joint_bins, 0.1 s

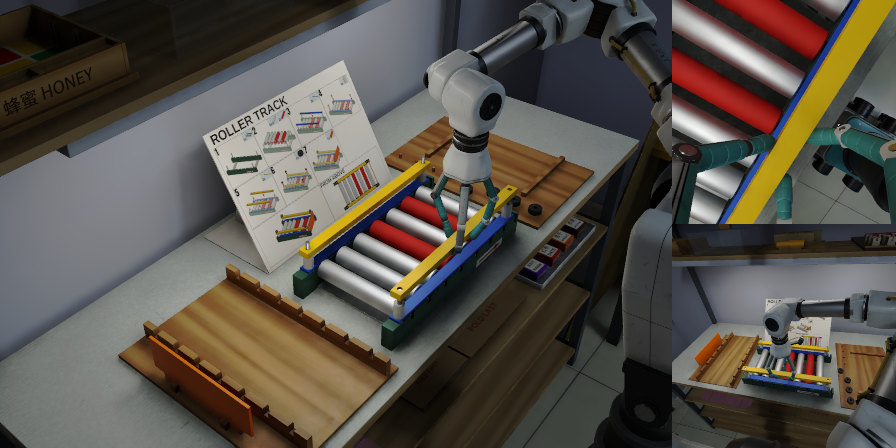R joints 120 34 -109 114 -74 78 75, 418 -50 939, 0 0 -100, -100 0 0, 37, tips 0 -16 201, 25 15 200, -25 15 200. Torso joints 280. Base. Camera -110 938 1815, 51 -61 -61, -77 -64 -1

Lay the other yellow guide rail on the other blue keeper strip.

126 128 127 128 126 127 129 32 128 128 128 128 128 128 128 128 128 128 128 128 128
